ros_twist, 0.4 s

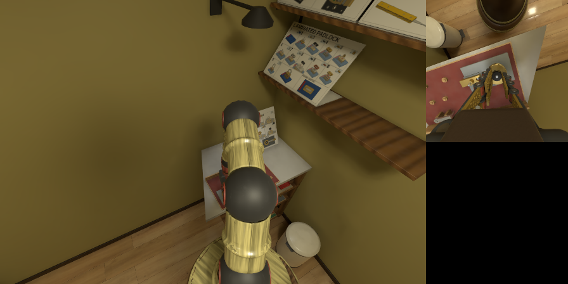R 346 -384 79, 0 0 -100, 63 78 0, 24. Base. Camera 28 123 1084, 45 -54 -71, -77 -64 0

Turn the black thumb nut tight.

twist: {linear: {x: 0.000, y: 0.000, z: 0.000}, angular: {x: 0.00, y: 0.00, z: 0.00}}
gripper: {position: 0.036}
cmd_vel: {linear: {x: 0.000, y: 0.000}, angular: {z: 0.000}}
